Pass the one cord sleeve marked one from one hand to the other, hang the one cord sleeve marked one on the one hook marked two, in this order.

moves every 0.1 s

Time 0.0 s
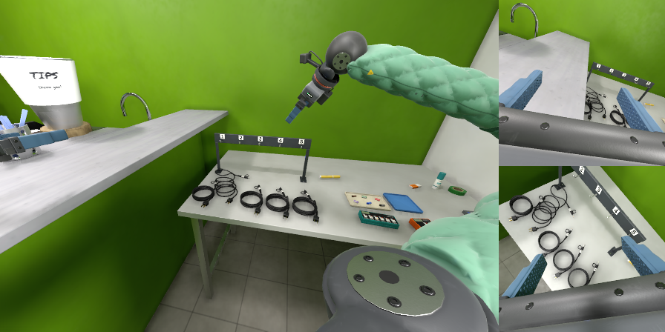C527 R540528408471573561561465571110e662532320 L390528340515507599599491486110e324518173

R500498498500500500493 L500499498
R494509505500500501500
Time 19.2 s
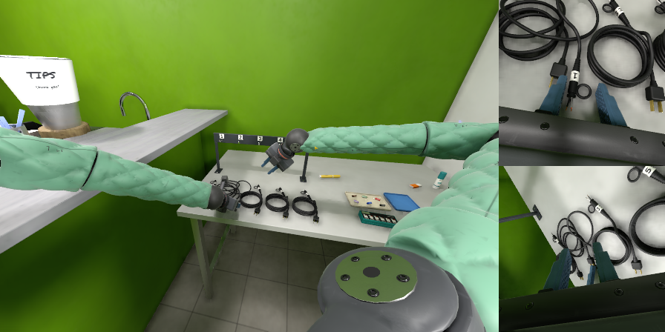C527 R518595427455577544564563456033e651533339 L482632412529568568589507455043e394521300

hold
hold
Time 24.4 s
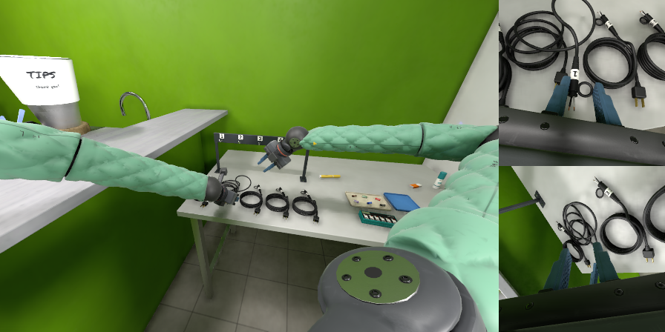C527 R512593428442574535558567454033e650536341 L481620410530567568586511451034e392512296

R484492501493495511500 L497473511509509514500
R484492501494495511500 L498476512510509514500
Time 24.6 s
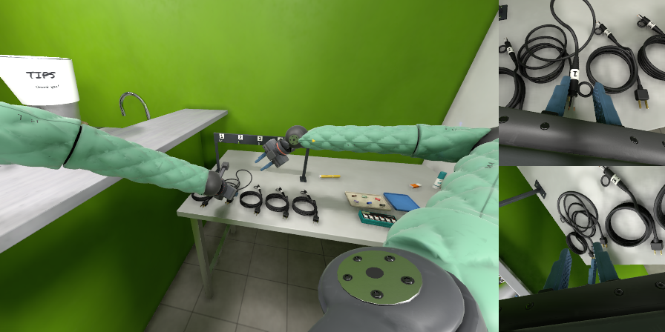C527 R510592428437572531555569453033e649538343 L481616412529566570583520447034e396506295

R483492501494495510500 L496475512510509514500
R484490501493495510500 L496476512510510513500e515490502
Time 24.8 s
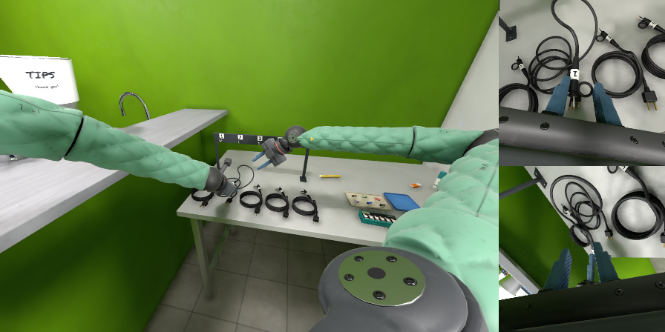C527 R505590429430567524551571451033e648541345 L480610415526563573575534443034e399502295

R483490501493495511500 L497475512510510514500e514491502
R484491501493495511500 L497476512510509514500e515492502
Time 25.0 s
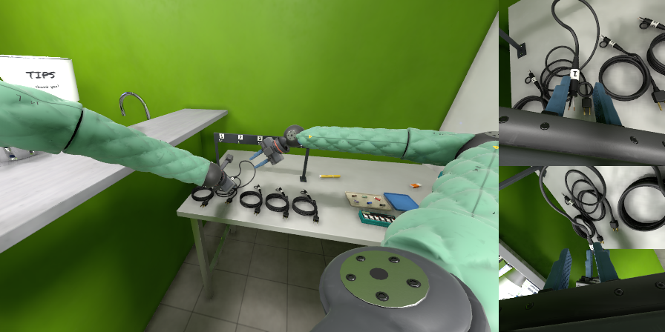C527 R502588429424563518547572449033e647544347 L479606418526561575566545441034e401500294

R483492501493495511500 L497475512510509514500
R480495501494496510500 L498476512510509513500
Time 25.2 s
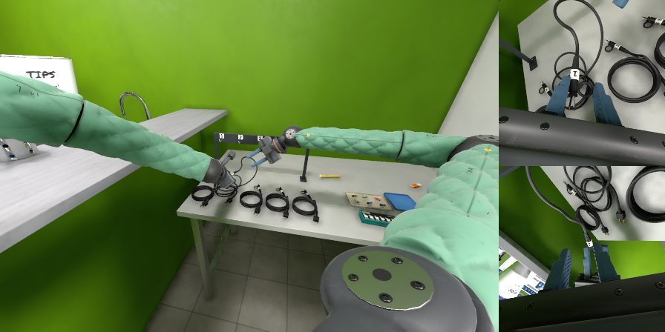C527 R499587430419557512544573447033e646546350 L479601421525558578557556440034e403496293

R477499501495497508500 L498476511510509512500
R475505500497498505500 L498484506507506508500
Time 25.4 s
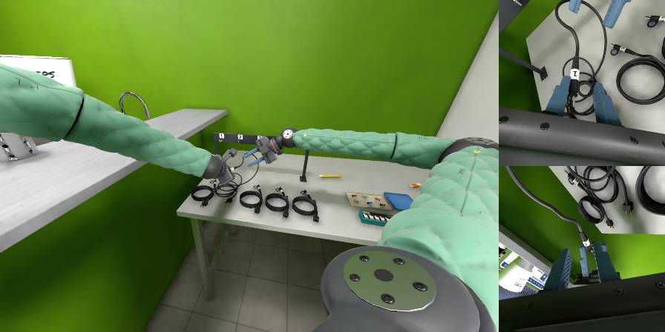C527 R494587430415553508540573445033e643549353 L478596424525555580548565441034e404495293

R476508500
R485506499
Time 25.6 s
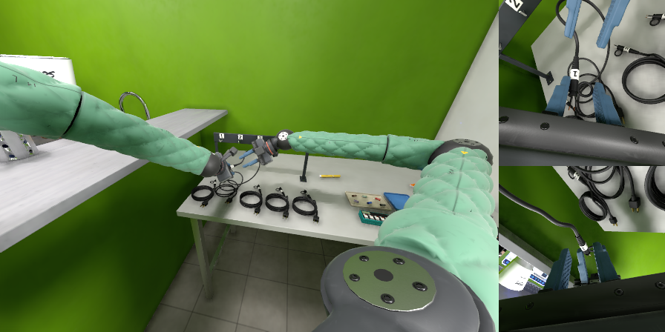C527 R489589431414551506540573445033e641551356 L478595425525553581545568441034e404494292

hold
R501498498
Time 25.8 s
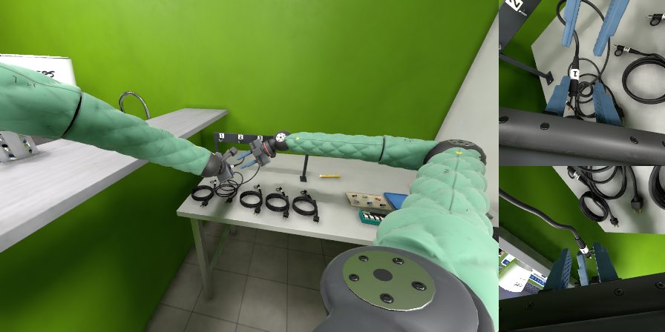C527 R488590431414551506540573445033e640551357 L478595424525553581545568441034e404494292

hold
hold
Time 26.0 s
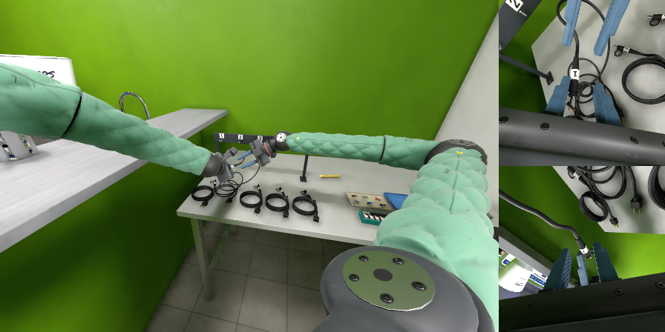C527 R488590431414551507540573445033e640551357 L478595424525553581545568442034e404494292

hold
hold
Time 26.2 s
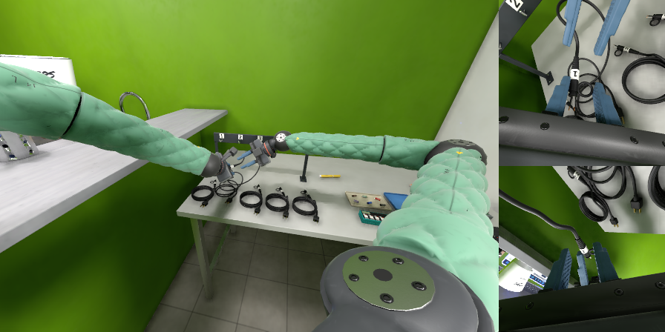C527 R488590431414551507540573445033e640551357 L478595425525553581545568442034e404494292

L500498499500500500500
hold
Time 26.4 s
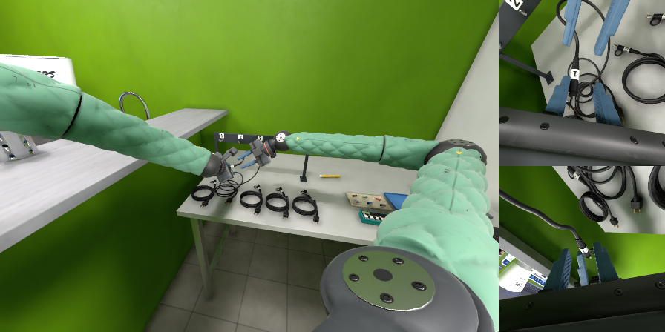C527 R488590431414551507540573445033e640551357 L478595424525553581545568441034e404494292

hold
hold
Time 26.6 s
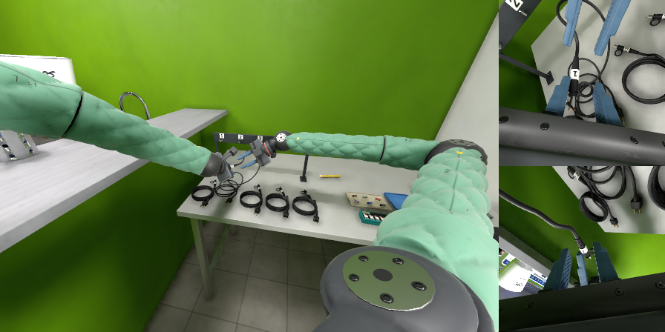C527 R488590431414551507540573445033e640551357 L478595425525554581545567441034e404494292

hold
R499498499
R498498499
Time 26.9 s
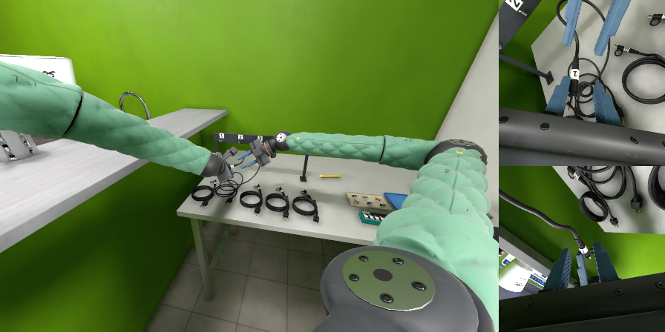C527 R488590431414551507540573445033e640551357 L478595425525554581545567441034e404494292

R492501499
R486504499
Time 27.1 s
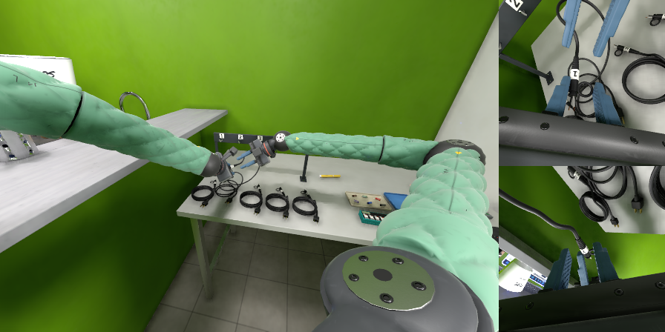C527 R487590431414551507540573445033e640552358 L478595425525554581545567441034e404494292

R484505500
R486504500
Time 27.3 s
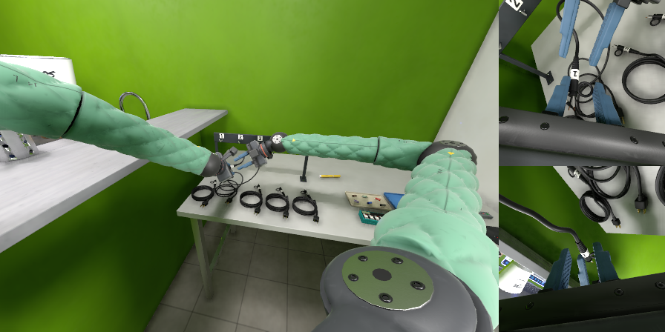C527 R484591431414551507540573445033e637553361 L478595425525554581545567441034e404494292

R489504499
R490504498
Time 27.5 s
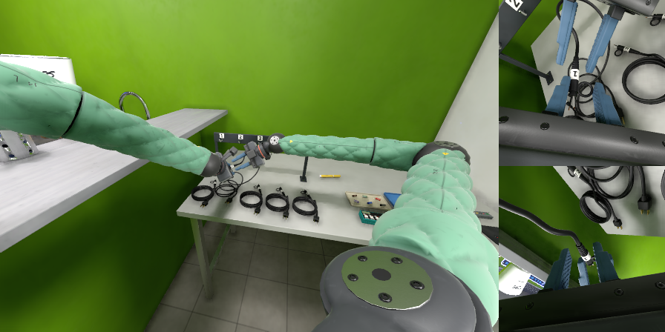C527 R481593431414551506540573445033e636554362 L478595425525554581545567441034e404494292

hold
R497499499 L500498498
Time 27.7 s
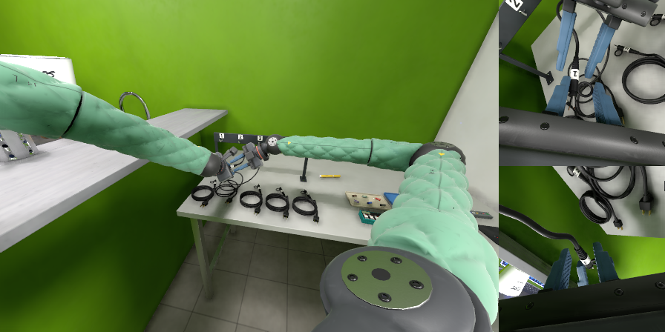C527 R480594431414551506540573445033e635555363 L478595425525554581545567441034e404494292

hold
R500498499500500500467
